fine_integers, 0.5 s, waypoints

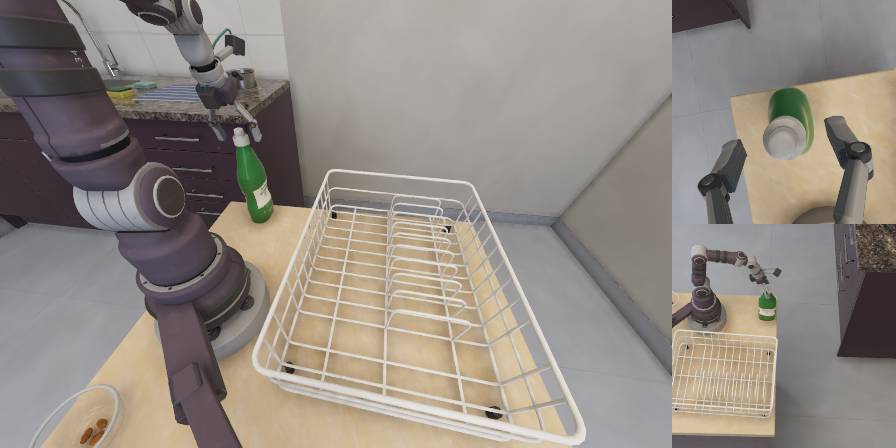R 167 201 215, 21 26 -94, 77 -64 0, 60. Camera 50 -274 392, 44 58 -68, 80 -61 0
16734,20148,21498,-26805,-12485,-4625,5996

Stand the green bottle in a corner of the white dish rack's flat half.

17037,20546,20198,-26735,-12597,-4623,995
